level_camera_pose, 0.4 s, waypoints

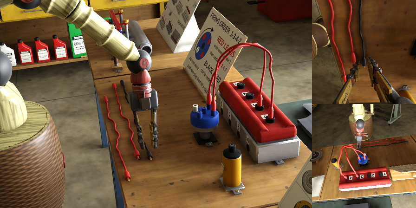R -86 900 1434, 4 97 -24, 98 1 21, 26. Camera 951, -3 47 88, 100 6 0
R479725609504597476598501521026

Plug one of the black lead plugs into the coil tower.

R478732608504597477598501522026
